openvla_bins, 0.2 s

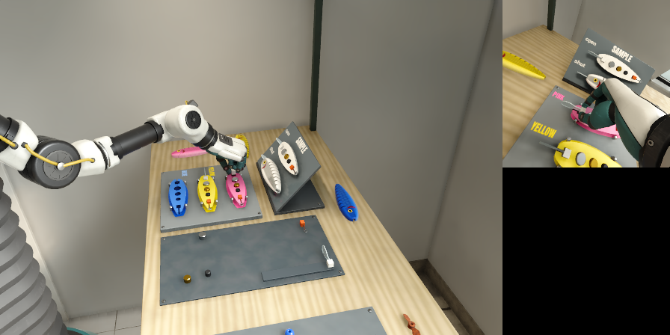R -49 5 1128, 4 72 69, 99 -15 9, 1, tips 15 35 124, 16 57 126, 7 45 65, -10 41 58, -22 41 52. Base. Camera 646, -4 -85 -53

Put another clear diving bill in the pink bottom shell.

128 131 130 132 128 128 0 128 128 128 128 128 128 128 128 128 128 128 128 128 128 128 128 128 128
